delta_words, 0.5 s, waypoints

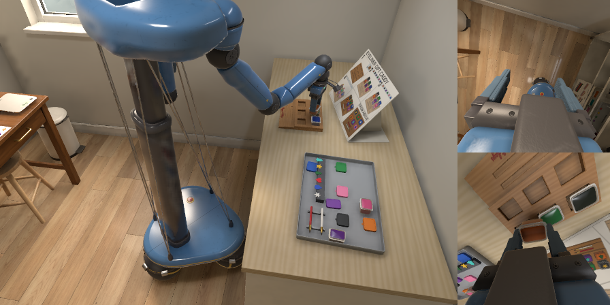R 404 906 1334, 0 100 0, 52 0 85, 51. L -365 878 1682, -5 96 28, 99 8 -9, 94. Base. Camera 1840, -1 67 74, 100 1 0

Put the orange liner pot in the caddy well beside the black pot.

R left 31 down 2 away 116 ccw 22 close 7 L right 0 B500500500
